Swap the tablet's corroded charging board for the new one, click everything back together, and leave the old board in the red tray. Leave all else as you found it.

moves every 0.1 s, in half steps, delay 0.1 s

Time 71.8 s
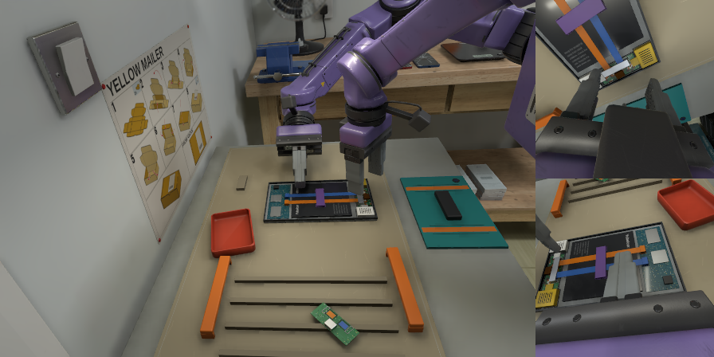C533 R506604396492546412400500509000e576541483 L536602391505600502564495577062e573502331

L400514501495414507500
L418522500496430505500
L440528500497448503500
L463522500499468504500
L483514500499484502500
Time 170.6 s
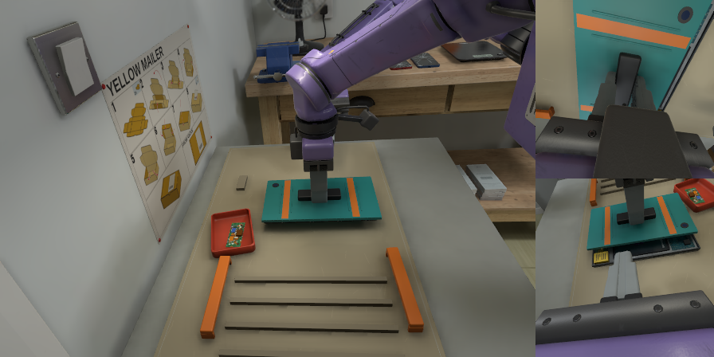C533 R524593417492545411400500508000e597535500 L514603385501600500509500600025e564510329

hold
hold
L501502513
L502506527e494512515
L503512536e493516523
L505516536499500502500e494516526
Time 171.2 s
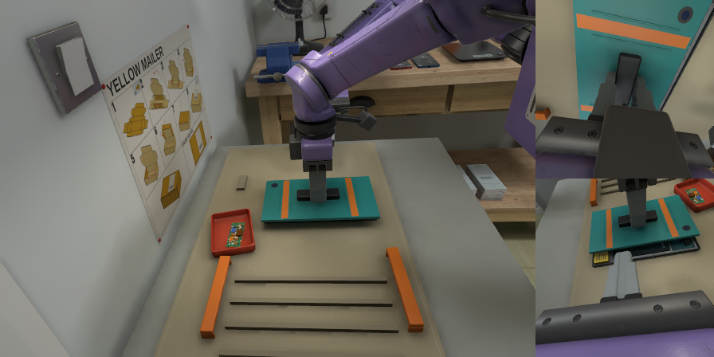C533 R524593417492545411400500508000e597535500 L514604387500600500508500600025e564511330

L503514525
L501510513
L500508504
L501508503
L500512500
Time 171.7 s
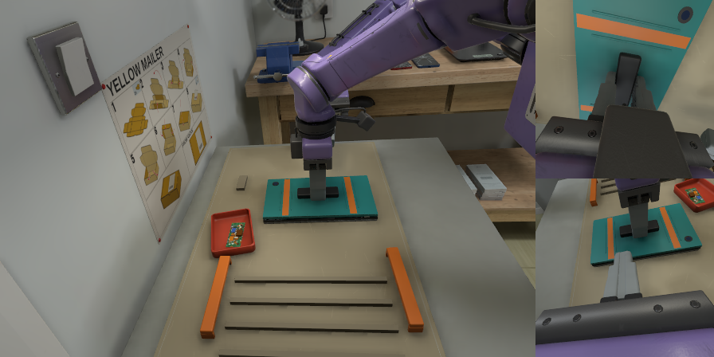C533 R524593417492545411400500508000e597535500 L515606391500600500508500600025e563513334

L500518500
L500524500
L500532500
hold
hold
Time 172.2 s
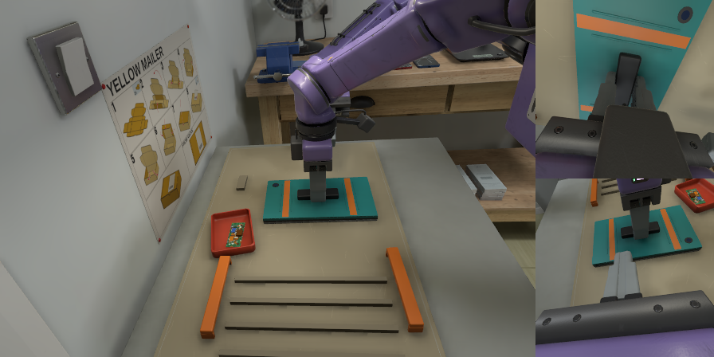C533 R525593416492545411400500508000e597535500 L515607391499600500508500600025e563514334

L500520500
L500510500
L500502500
L502496501
L502494501
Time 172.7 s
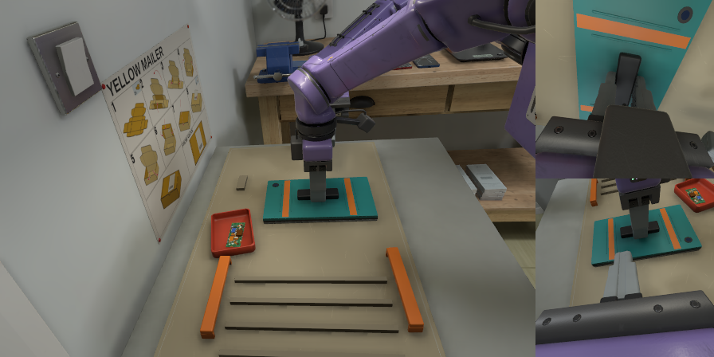C533 R524593417492545411400500508000e597535500 L515607391499600500508500600025e563514334

hold
hold
L500494500
hold
hold
hold
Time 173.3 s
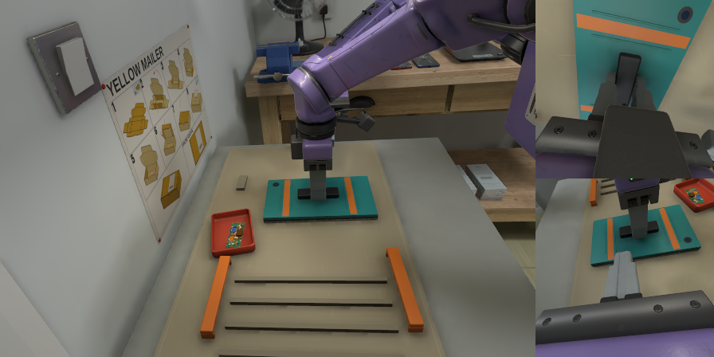C533 R524593417492545411400500508000e597535500 L515607391500600500508500600025e563513334

L500500500
L500502500
hold
L501500498500498500511
hold
hold
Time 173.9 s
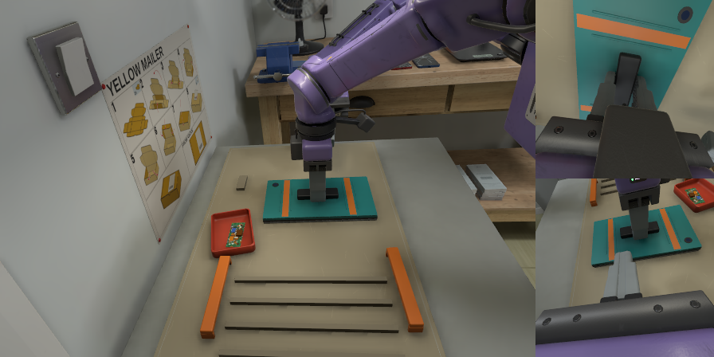C533 R524593417492545411400500508000e597535500 L515607391499600500508500600036e563513334

hold
L500498500500502500500
L497484497500504500500
L490466487500512500500
L468456461500532500500
L445456433500556500500
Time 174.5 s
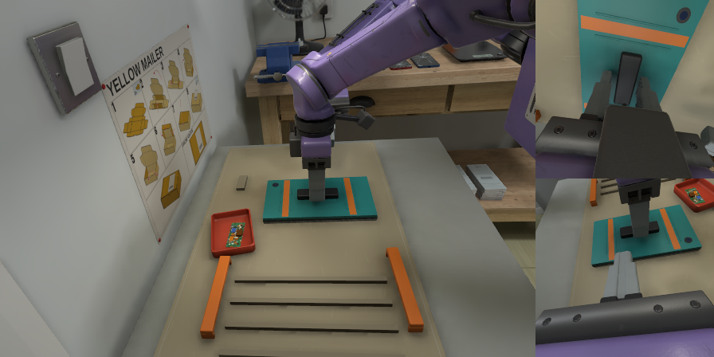C533 R524593417492545411400500508000e597535500 L513603389500600500513500599036e564512332

L426466410500576500500e470524419
L415476395500588500490e463538414
L409486388498592499500e464548417
L408492386498594499500
L408496386498596499500
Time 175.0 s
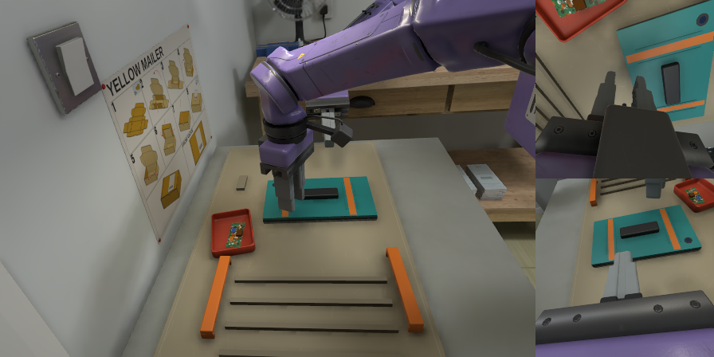C533 R524593417492545411400500508000e597535500 L499598373500600500558500582026e559517320

L408502386500596500500
L408506386500596500500
L408512386499594502500
L411518389499594502500
L414524397499588502500
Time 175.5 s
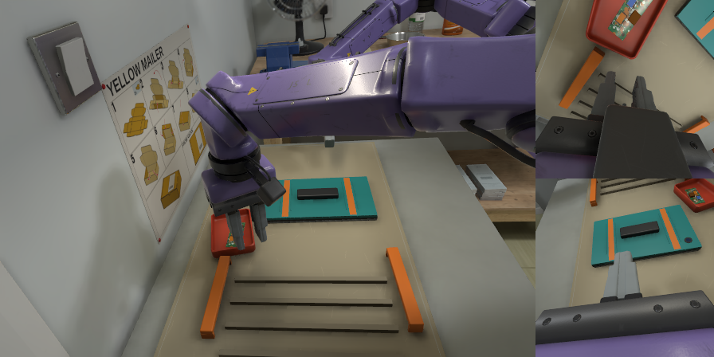C533 R524593417492545411400500509000e597535500 L480599349500600500597500526026e552531309

L431532414499572502500
L449534439499552502500
L471528465499532502500
hold
hold
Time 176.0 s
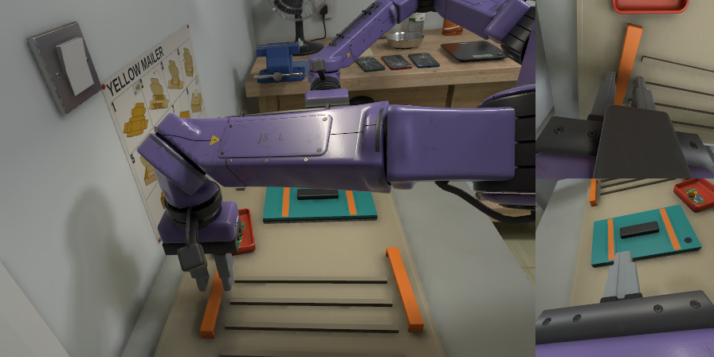C533 R524593417492545411400500508000e597535500 L471604338500600500600500492026e550540310

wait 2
L500500500
hold
L500506500
L501512503
L501518503
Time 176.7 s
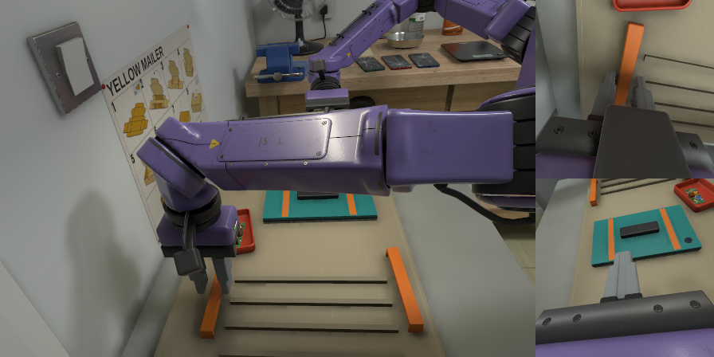C533 R524593417492545411400500508000e597535500 L470605337500600500600500490026e549541310

L501518503
hold
hold
hold
L500502500
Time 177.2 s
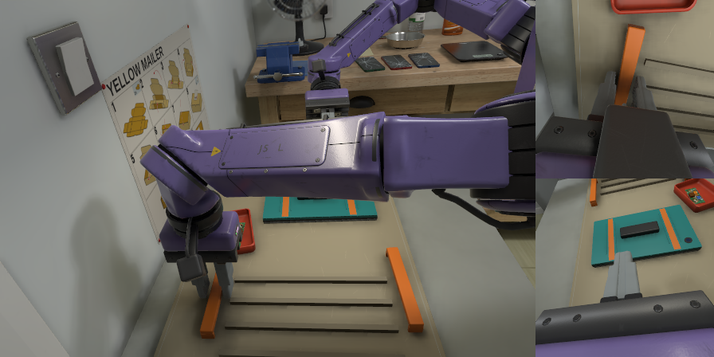C533 R524593417492545411400500508000e597535500 L470608338500600500600500490026e549542310

L500502500500500500474
hold
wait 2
L501488503
L504468506
L515448527e505474498
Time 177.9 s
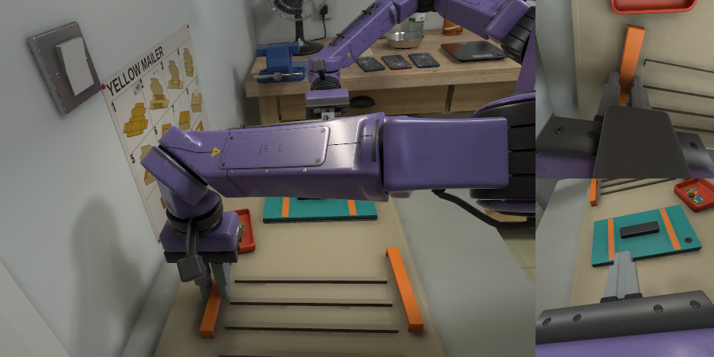C533 R524593417492545411400500508000e597535500 L470607338500600500600500490017e549542311

L531434558
L549434588
L562446615
L571464630
L574482637501498498500e508466540
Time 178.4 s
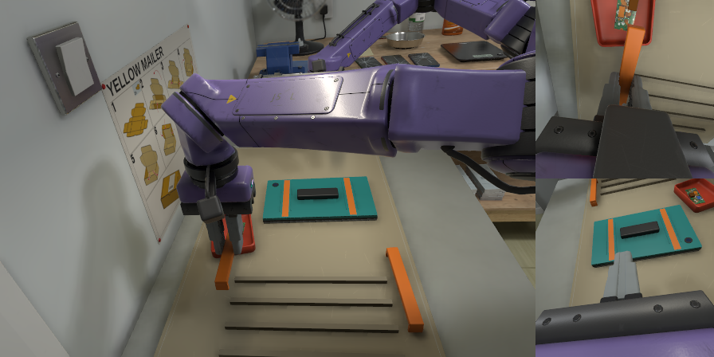C533 R524593417492545411400500508000e597535500 L477596351499600500600501490017e551534311

L575496640501498498500e507476548
L575506640e506484556
L574518637e505492562
L573526635e506498567
L563534616
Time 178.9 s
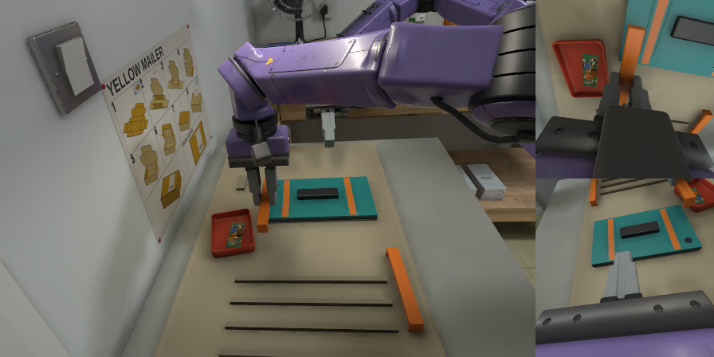C533 R524593417492545411400500508000e597535500 L491596378500600500600500491017e553529321

L549540588
L532538556
hold
hold
L501504503500498500500
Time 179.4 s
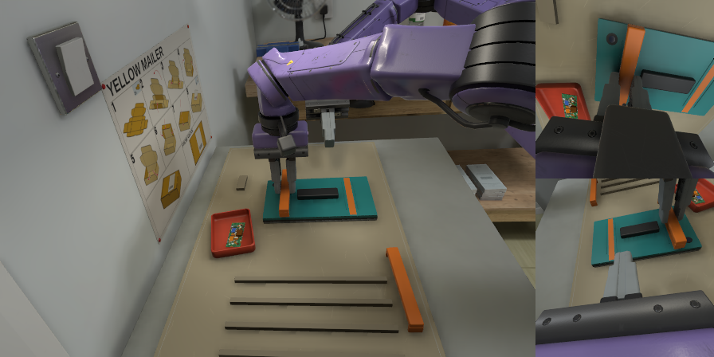C533 R524593417492545411400500508000e597535500 L499603392500600500600500491017e553531330

hold
L500500500
L500500500500500500500
L500500500502500501500
L498502499506500500500
L498506499
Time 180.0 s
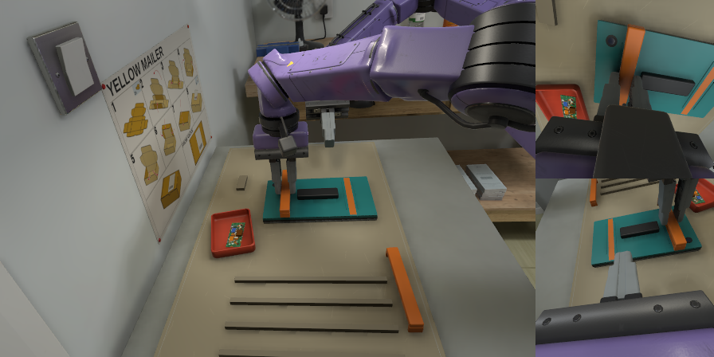C533 R524593417492545411400500508000e597535500 L499603392500600500600500492017e553531330

L499508497506500500500
L500508500
L500506500
hold
L501502503
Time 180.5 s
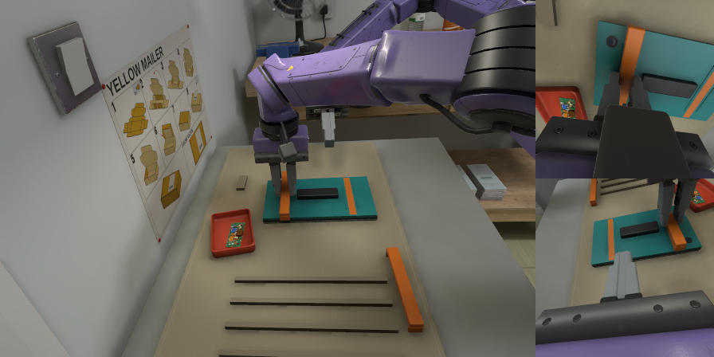C533 R524593417492545411400500508000e597535500 L499604392500600503600500492017e553531328

L500500504498500499500
hold
L501502503496500500500
L502504501494500500500
L500506500
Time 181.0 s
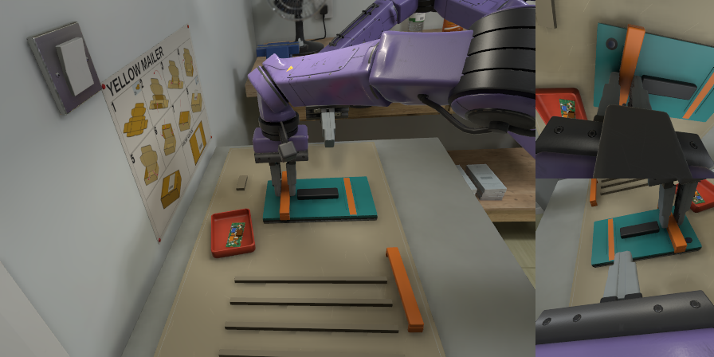C533 R524593417492545411400500508000e597535500 L499605393500600502600500492017e553531329

L500508500
L500508500
L501510498
L501512498
L501520498
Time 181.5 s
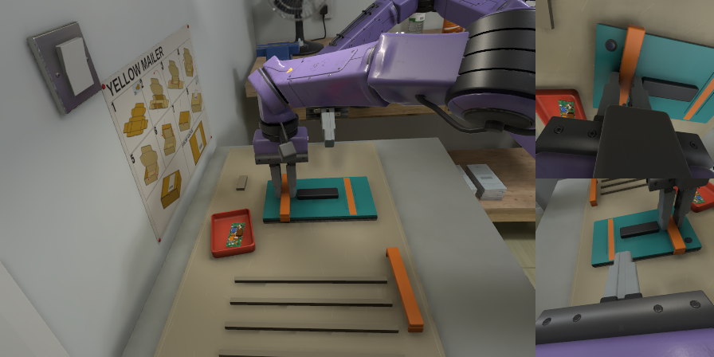C533 R524593417492545411400500508000e597535500 L499606393500600500600500492017e553532331

L500526500500500500500
L501530498
L501534498
hold
L500526500
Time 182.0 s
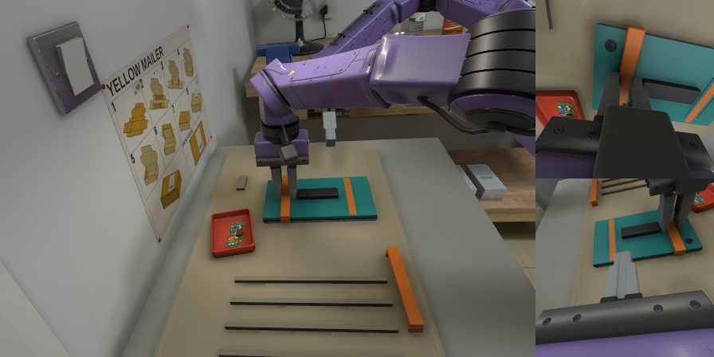C533 R525593417492545411400499508000e597535500 L499607393499600500600501492017e552533331

L500516500
L500506500
L500498500
L500494500
hold
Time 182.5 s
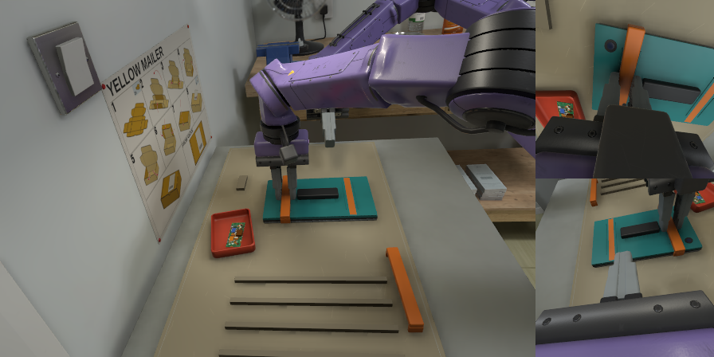C533 R524593417492545411400500508000e597535500 L499607393499600500600501492017e553532331

hold
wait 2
L501496498
L501500498
hold
L503500499500500500510
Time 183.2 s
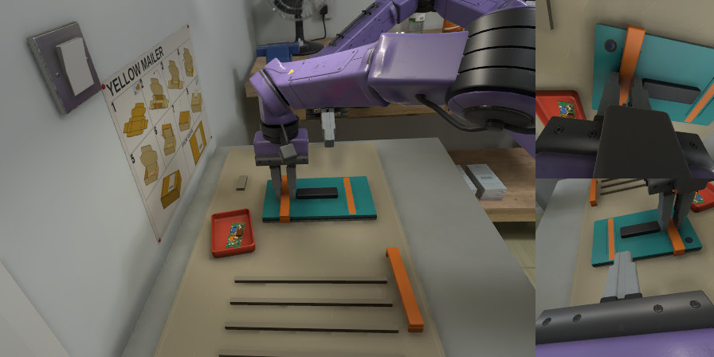C533 R524593417492545411400500508000e597535500 L499607393499600500600501492017e553532331

L502500501500500500504
hold
hold
L501498498
L504482495e499494491
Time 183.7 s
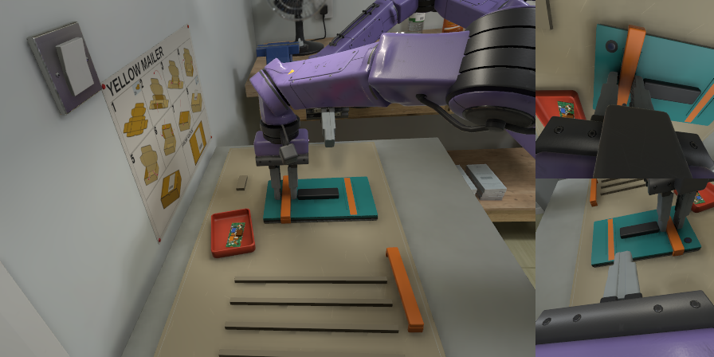C533 R524593417492545411400500508000e597535500 L499607393499600500600501492021e553532331

L510466487
L526456461
L545456430
L565464403
L578474387501502498505e532440371
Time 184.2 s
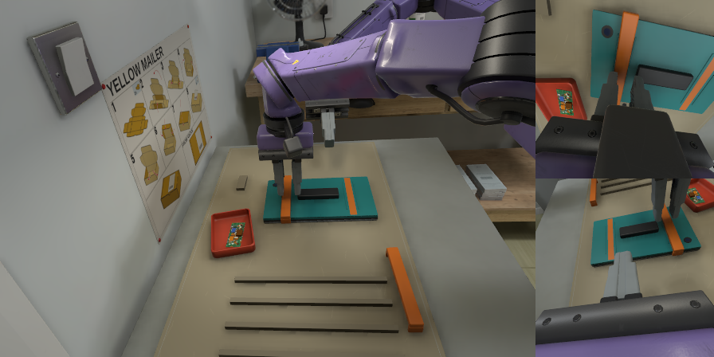C533 R524593417492545411400500508000e597535500 L502602388499600500600501492021e554527325

L583482378e539450365
L587490375e546462363
L587496375e555470367
L587502375e560482371
L587506375e566494373
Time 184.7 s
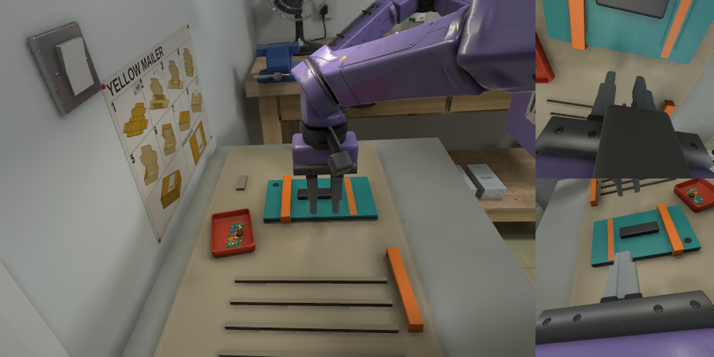C533 R524593417492545411400500508000e597535500 L518598364499600500600501491026e564516295

L587512375499502497500
L584518381
L579526389
L564532411
L547534437
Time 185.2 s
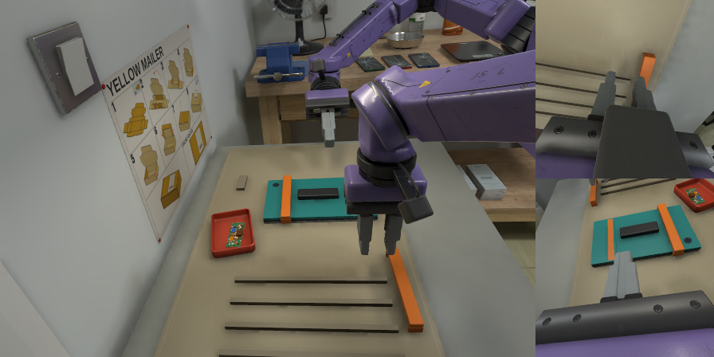C533 R524593417492545411400500508000e597535500 L532600343499600501600501491026e575517276

L528528464
hold
hold
L501502496
L501500498
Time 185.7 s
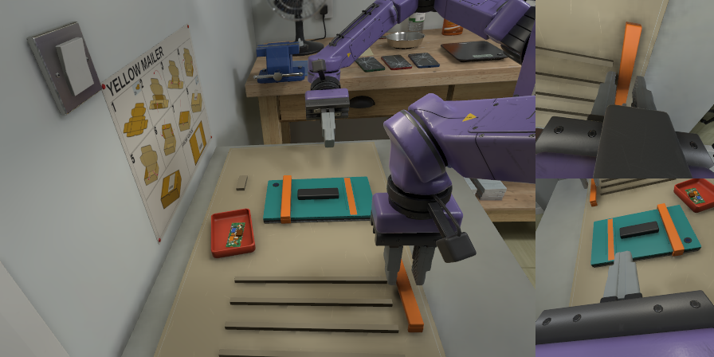C533 R524593417492545411400500508000e597535500 L538605335500600500600500490026e580521268

hold
hold
L500504500500498500500
L500510500500494500500
L500516500
L500518500500494500500
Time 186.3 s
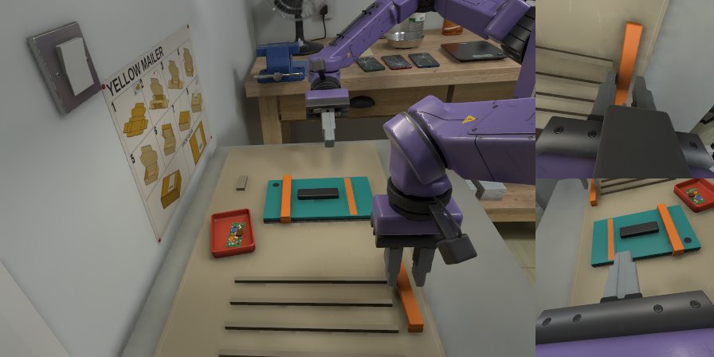C533 R524593417492545411400500508000e597535500 L538606335500600500600500492026e580521268

L500514500e494510500
hold
hold
hold
hold
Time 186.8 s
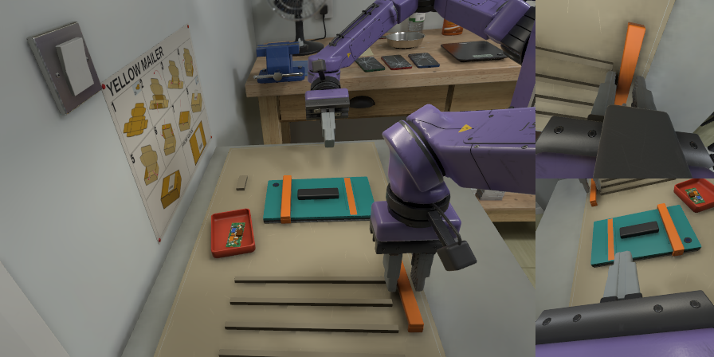C533 R524593417492545411400500508000e597535500 L538608335500600500600500494026e579522268

L500500500500500500474
hold
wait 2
L499498502
L498486510
L497472523
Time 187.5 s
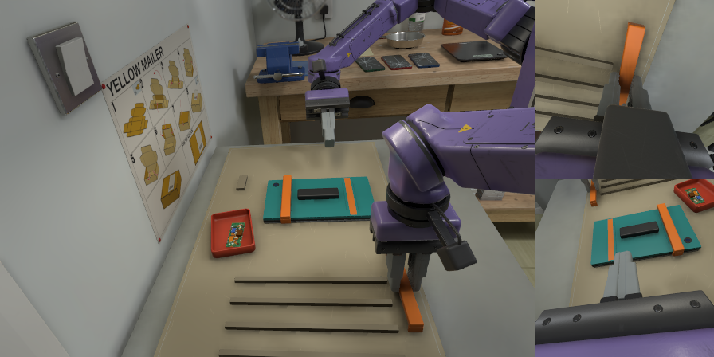C533 R524593417492545411400500508000e597535500 L538607335500600500600500494017e579522268

L493462551
L489458582500502500500
L485462608e451460590
L482468626e443466604
L482478637e444474613
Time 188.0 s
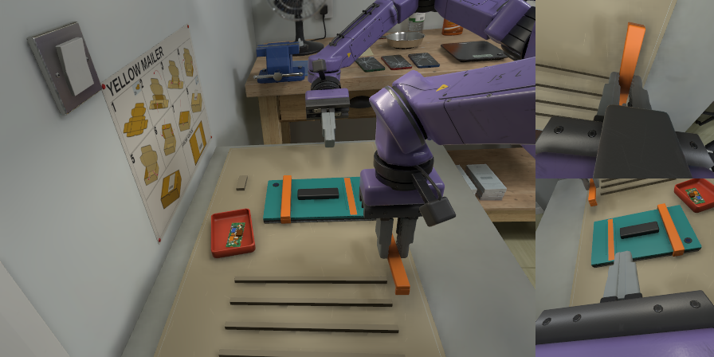C533 R524593417492545411400500508000e597535500 L536601347500600499600500493017e575516277

L480484641502502501500e445482620
L482492641e448492624
L482498641e455502624
L482508637502502501500e458512621
L484516627
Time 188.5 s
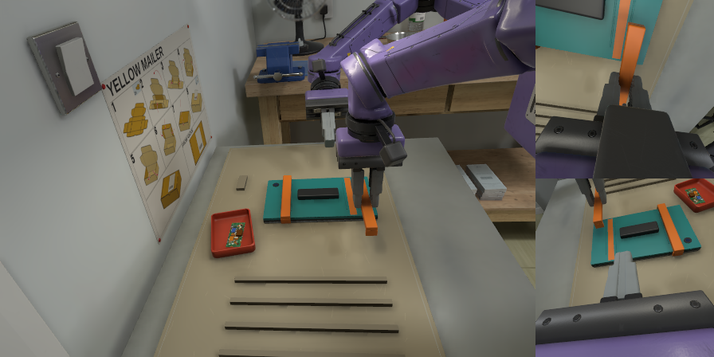C533 R524593417492545411400500508000e597535500 L532598373500600499600500492017e564512300

L486524600502502501500
L491528570
L493524538
hold
hold
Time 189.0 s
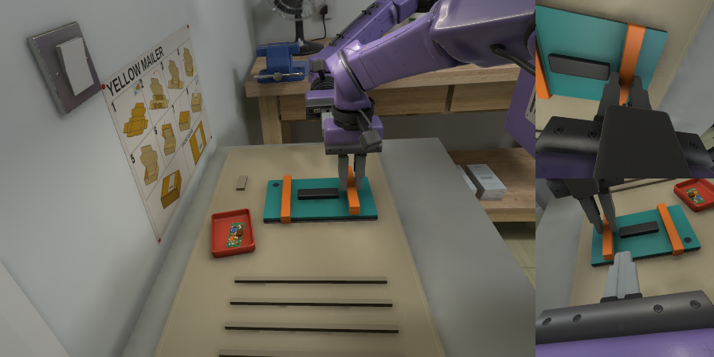C533 R524593417492545411400500508000e597535500 L530602389500600500600500491017e559516317

hold
hold
L501502496504500500500
L502504494507498499500
L502506494
L500508496
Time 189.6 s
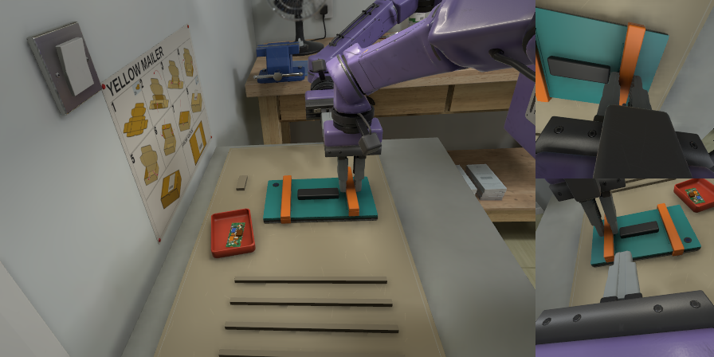C533 R524593417492545411400500508000e597535500 L530603389500600502600500492017e559516317

hold
L500504500
L501502503
L501500503
L500500504
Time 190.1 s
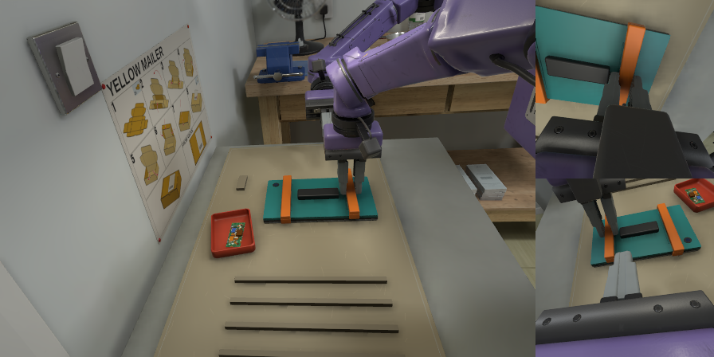C533 R524593417492545411400500508000e597535500 L530604389501600503600500492017e559517316

L501500503497500501500
L501502503496500500500
L499504502494500500500
L500506500
L500508500
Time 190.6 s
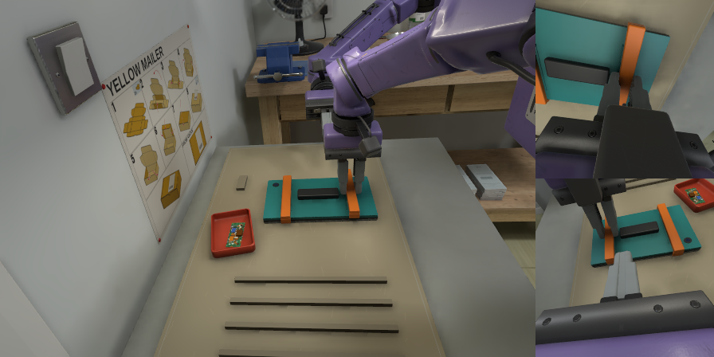C533 R524593417492545411400500508000e597535500 L530605390501600500600499492017e559517318

L501510498
L501512498
L501514498
L500518500
L500524500
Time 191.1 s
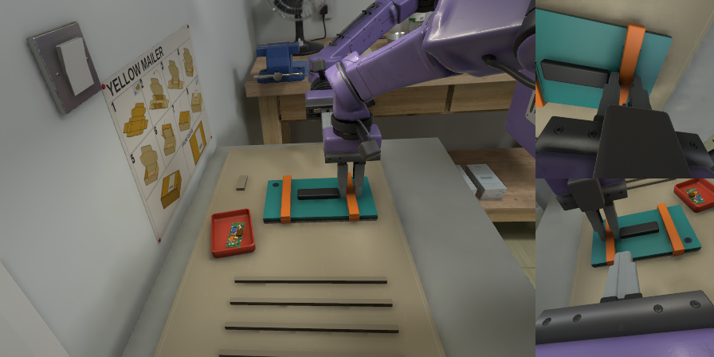C533 R524593417492545411400500508000e597535500 L530606390500600500600500492017e558517318

L500530500
hold
hold
L501518498
L501510498
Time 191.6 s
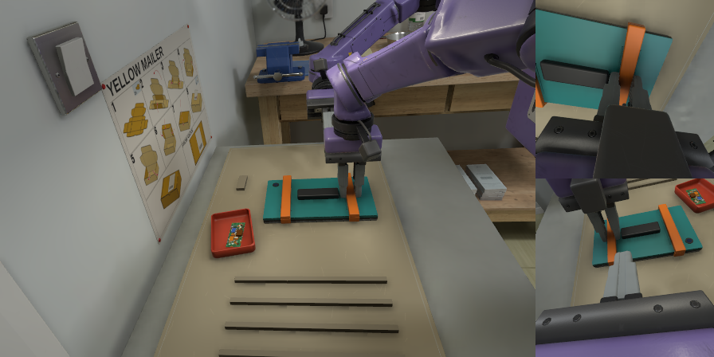C533 R525593417492545411400499508000e597535500 L530607390500600500600500492017e558518319

L501502498e498504495
L500494500
hold
hold
L500494500
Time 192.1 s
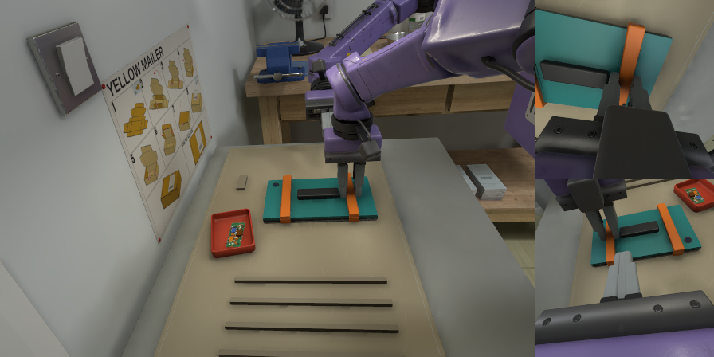C533 R524593417492545411400500508000e597535500 L530607390500600500600500492017e558518318

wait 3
L501500498
L500502500
hold
L500502500499500502510
L501500498500500500504
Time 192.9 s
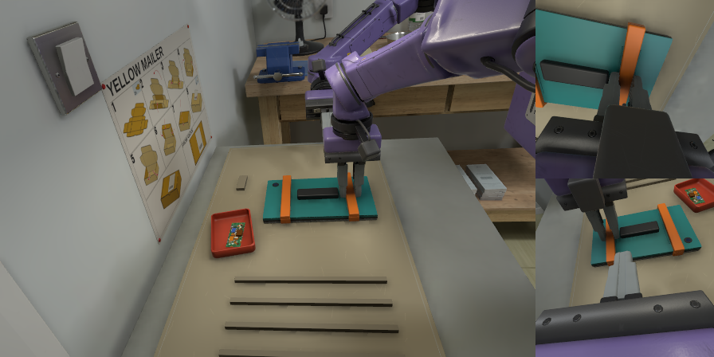C533 R524593417492545411400500508000e597535500 L530607390501600500600499492017e558518318

hold
hold
L500498500500502500500
L500484500500506500500
L496470500500514500500
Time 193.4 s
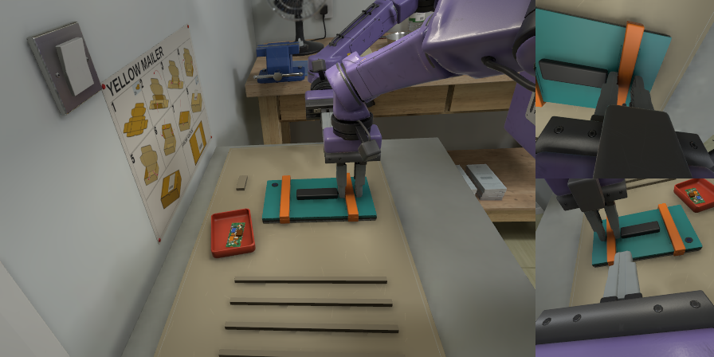C533 R524593417492545411400500508000e597535500 L530607389500600500600500492021e558518318

L488464502500536500500
L480468503500556500500
L475476503500576500500e484530487
L471482503500586500515e479538487
L469488503500590500500e478542489
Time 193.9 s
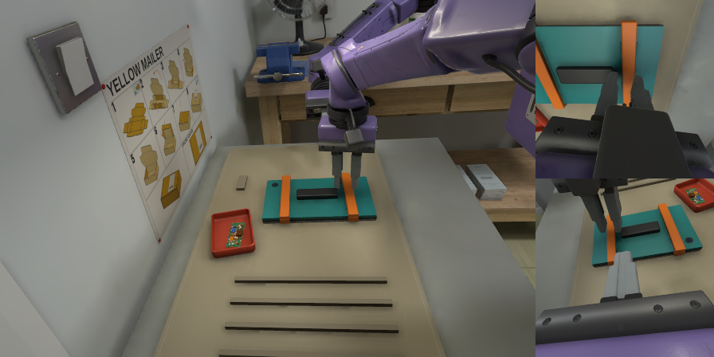C533 R524593417492545411400500508000e597535500 L528601390500600500595500468021e558519316

L467492502500592500500e480542492
L469496503500592500500e481542494
L469498503500592500500e482542497
L469500503502592501500e483540500
L469504503502592501500e483544500
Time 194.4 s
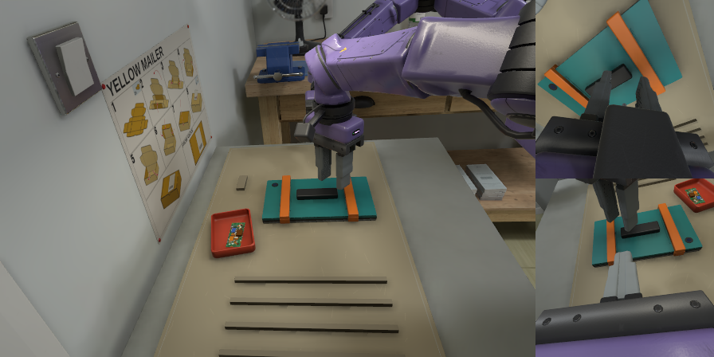C533 R524593417492545411400500508000e597535500 L522599390501600500560499420036e553527315

L469508503502590501500e485544500
L471512501500584500500e486544503
L474518500499570502500
L482522501499554502500
L488518502502534501500
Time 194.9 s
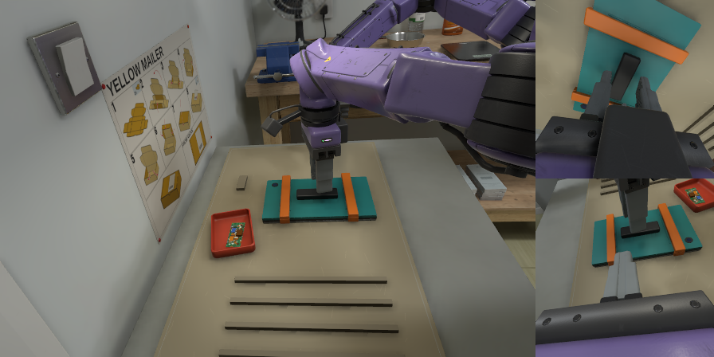C533 R524593417492545411400500508000e597535500 L516601391501600500506500400036e551535315

hold
hold
L500500500500502500500
hold
hold
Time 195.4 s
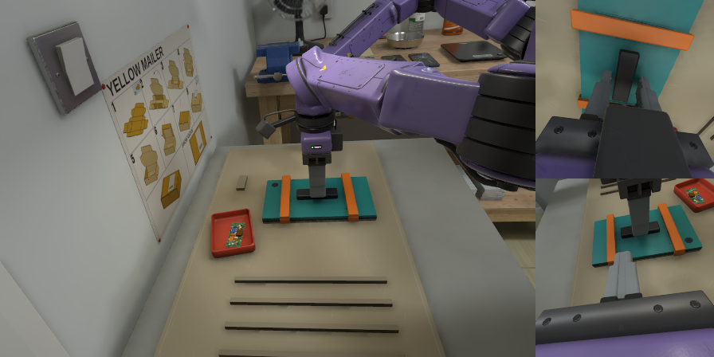C533 R524593417492545411400500508000e597535500 L515603391500600500491500400036e550538316

L500508500
L498516499
L498522499
L498522499
L500518500
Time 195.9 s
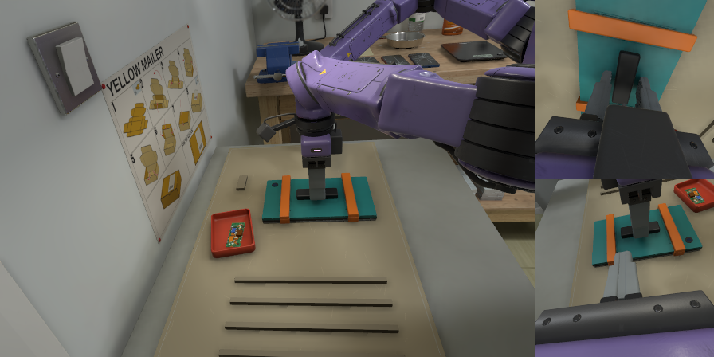C533 R524593417492545411400500508000e597535500 L514606391500600500491500400036e550539316

L500510500500500500464
hold
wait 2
L500500500500498500500
L501492503500490500500
L502484505500476500500
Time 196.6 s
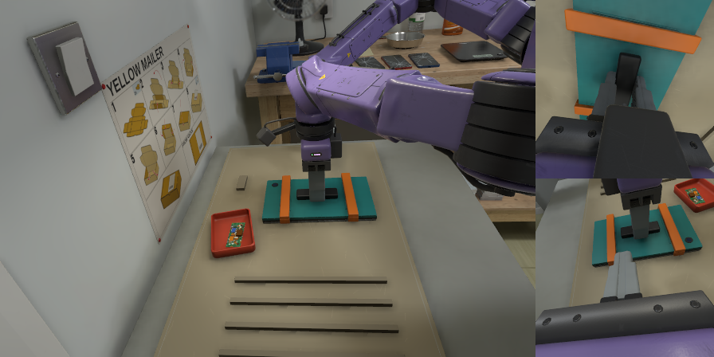C533 R524593417492545411400500508000e597535500 L514607391500600500491500400025e549539316

L503478510500454500500e505480509
L505474515499434502500
L506478517499420502500
L507482520499412502500
L507486520500408500500e511468526
